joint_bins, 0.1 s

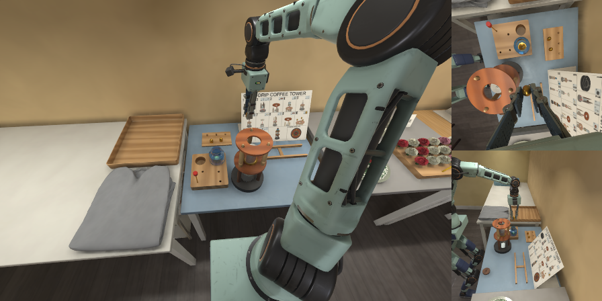R joints 33 29 45 88 -21 71 98, 544 -8 351, 1 0 -100, 99 13 1, 21. Torso joints 351. Base. Camera -3 129 763, 64 -5 -76, -8 -100 0

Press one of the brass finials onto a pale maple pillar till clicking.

141 113 130 142 138 125 118 19 128 128 128 128
